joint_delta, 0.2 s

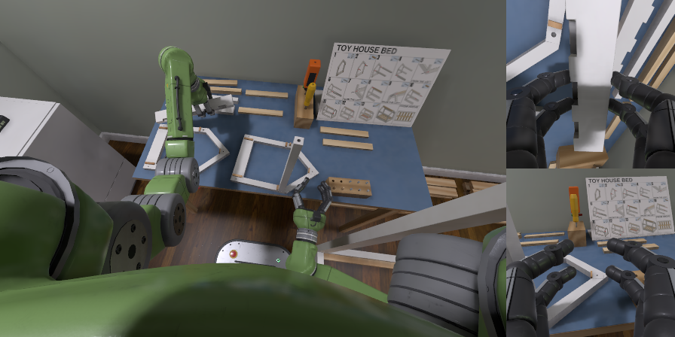R joints -69 -44 -1 120 -68 -91 -137, 358 -156 118, 99 -11 1, -11 -99 -1, 36, tips 18 -26 146, 18 26 146, -18 26 146, -18 -26 147. L joints 10 24 18 78 54 -129 -124, 642 264 126, 31 -7 -95, 91 30 28, 37, tips 18 27 145, 18 -27 145, -18 -27 145, -18 26 145. Torso joints 670. Base. Camera 94 8 736, 43 6 -90, 13 -99 0

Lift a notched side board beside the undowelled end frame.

R501500500500500502499501t500500500i500500500m500500500r500500500 L513397578634522502620485t500461480i500553464m500553465r500447465
